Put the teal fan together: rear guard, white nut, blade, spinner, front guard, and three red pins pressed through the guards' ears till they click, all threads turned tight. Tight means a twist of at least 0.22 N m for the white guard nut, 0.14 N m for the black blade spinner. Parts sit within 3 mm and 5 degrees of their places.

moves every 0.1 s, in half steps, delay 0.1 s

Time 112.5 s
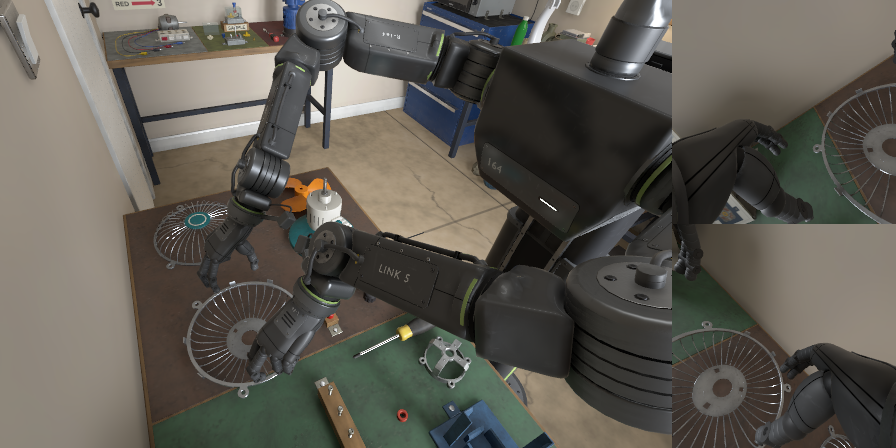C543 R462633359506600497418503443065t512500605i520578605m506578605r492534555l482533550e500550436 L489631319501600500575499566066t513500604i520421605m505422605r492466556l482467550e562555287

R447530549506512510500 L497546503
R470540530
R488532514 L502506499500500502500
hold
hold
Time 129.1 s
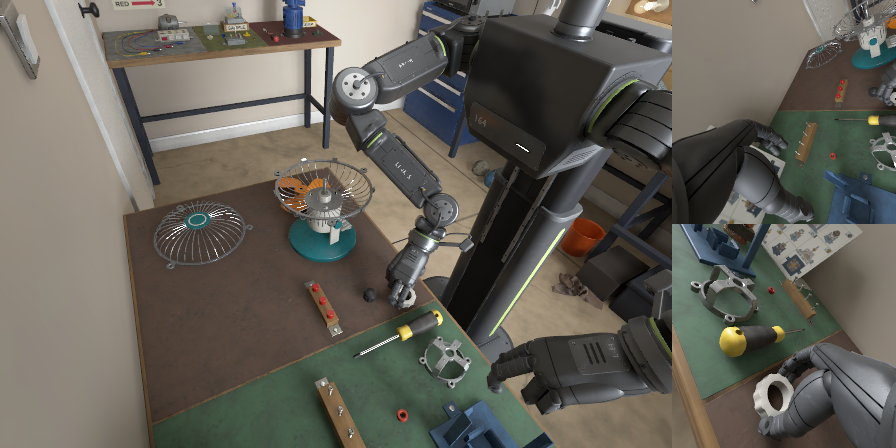C543 R550660370500600500438500422047t513509605i520568605m505568605r492534555l482533550e517579435 L565600297500600500599500485066t513500605i520422606m505422605r492466556l482467550e660562307

Ri500499500m500499500
Rt501506499i499496499m500496499r500500499l500500499
Rt501512499i499495500m500495499r500500498l501500498
R501498502 L500498506
R501490502t500513499i500492500m500493499r500500498l501500498 L491498527500504500500
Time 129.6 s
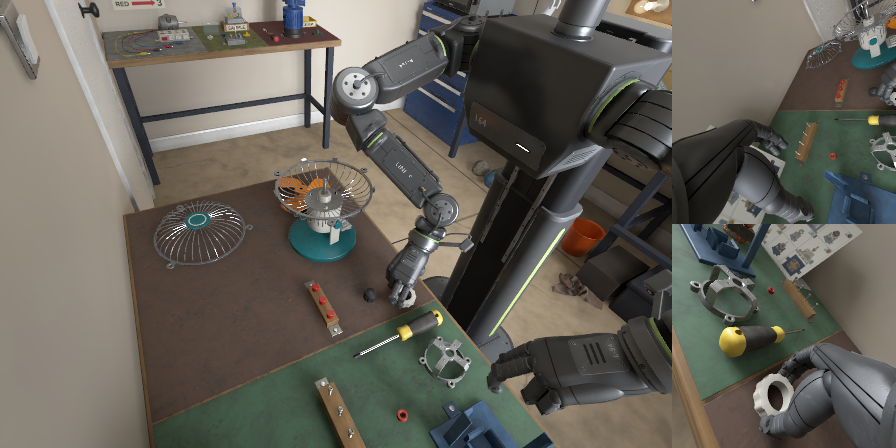C543 R550660370500600500438500422045t513510605i520567605m505567605r492534554l482533549e517579435 L565600297500600500599500485066t513500605i520422606m505422605r492466556l482467550e660562307

R501478502i500492499r500500498l500500498 L481498553500510500500
R500456502r500500498l500500498 L465496584500518500500
R500434502r500500498l500500498 L455494606500524502500
R501404502e484436504 L449494623500528502500
R501376502r500500498l500501498e481416510 L447496631500532500500
